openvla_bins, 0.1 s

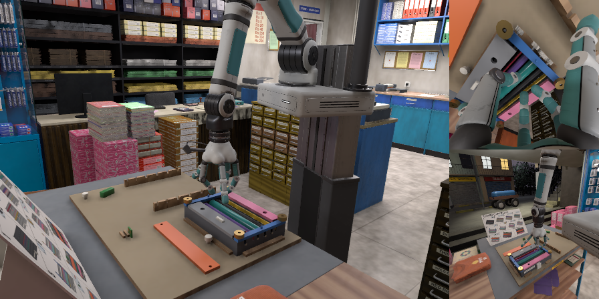R -16 118 984, -1 97 26, 89 -11 43, 28, tips 0 -22 147, 109 -35 132, 13 18 146, -13 18 147, -112 -36 130. Base. Camera 485, 2 -96 -27

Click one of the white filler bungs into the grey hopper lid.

108 126 132 127 141 132 45 128 128 128 128 128 128 128 128 128 128 128 128 128 128 128 128 128 128
